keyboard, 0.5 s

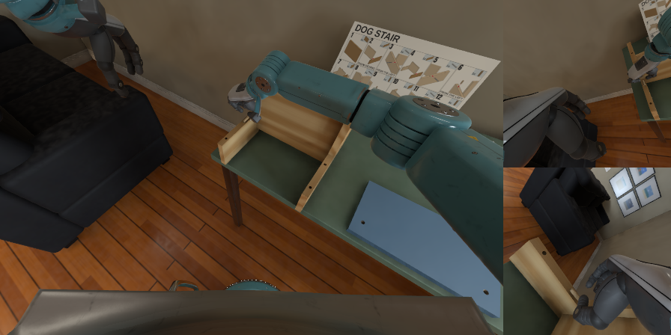R -18 440 501, 17 96 24, -83 0 56, 9, tips 18 29 106, 18 62 108, 6 43 74. L -238 231 365, 0 100 -1, -1 -1 -100, 59, tips 16 -9 124, 21 -83 125, 4 -83 125. Base. Camera 1369, 0 83 56, 100 0 0

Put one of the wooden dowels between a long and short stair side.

R> f17 w4 i1 j1 x3 thumb 0 3 -1 index 1 -2 0 middle 1 0 -1 L> x1
